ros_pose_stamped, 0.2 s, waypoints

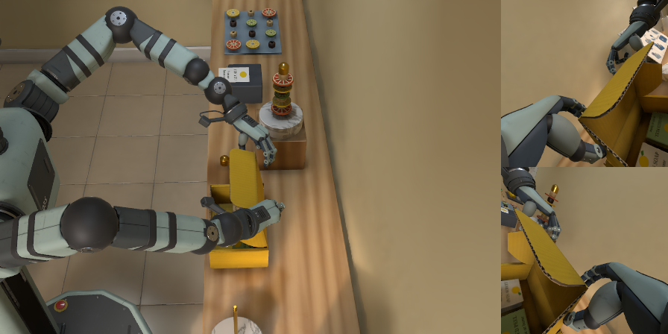R 620 -56 184, 5 41 -91, 86 44 25, 52, tips 10 6 104, 20 71 105, 6 71 105, -8 34 55. L 617 126 184, 7 -41 -91, -86 44 -26, 52, tips 10 -6 104, 20 -70 105, 5 -70 105, -8 -34 56. Base. Camera 542 -844 1219, 4 68 -74, 100 -6 0
right_pose: {position: {x: 0.6205, y: -0.0565, z: 0.1836}, orientation: {x: -0.493, y: -0.844, z: -0.195, w: 0.083}}
right_gripper: {position: 0.0524}
right_thumb: {thumb_x: 0.0097, thumb_y: 0.0058, thumb_z: 0.1042}
right_index: {index_x: 0.0201, index_y: 0.0708, index_z: 0.1055}
right_middle: {middle_x: 0.0057, middle_y: 0.0709, middle_z: 0.1052}
right_ring: {ring_x: -0.0083, ring_y: 0.0338, ring_z: 0.0553}
left_pose: {position: {x: 0.6175, y: 0.1262, z: 0.1840}, orientation: {x: 0.491, y: -0.845, z: 0.197, w: 0.075}}
left_gripper: {position: 0.0517}
left_thumb: {thumb_x: 0.0103, thumb_y: -0.0060, thumb_z: 0.1045}
left_index: {index_x: 0.0204, index_y: -0.0703, index_z: 0.1054}
left_middle: {middle_x: 0.0055, middle_y: -0.0704, middle_z: 0.1050}
left_ring: {ring_x: -0.0084, ring_y: -0.0339, ring_z: 0.0557}
base: {forward: 0.0000, left: 0.0000, turn_left: 0.000}

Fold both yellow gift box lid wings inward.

right_pose: {position: {x: 0.6026, y: -0.0544, z: 0.1741}, orientation: {x: -0.464, y: -0.847, z: -0.253, w: 0.049}}
right_gripper: {position: 0.0496}
right_thumb: {thumb_x: 0.0131, thumb_y: 0.0095, thumb_z: 0.1043}
right_index: {index_x: 0.0201, index_y: 0.0699, index_z: 0.1055}
right_middle: {middle_x: 0.0057, middle_y: 0.0700, middle_z: 0.1052}
right_ring: {ring_x: -0.0083, ring_y: 0.0338, ring_z: 0.0537}
left_pose: {position: {x: 0.5995, y: 0.1262, z: 0.1752}, orientation: {x: 0.462, y: -0.849, z: 0.252, w: 0.043}}
left_gripper: {position: 0.0484}
left_thumb: {thumb_x: 0.0134, thumb_y: -0.0101, thumb_z: 0.1045}
left_middle: {middle_x: 0.0054, middle_y: -0.0702, middle_z: 0.1050}
left_ring: {ring_x: -0.0084, ring_y: -0.0339, ring_z: 0.0549}
base: {forward: -0.0003, left: -0.0005, turn_left: 0.000}
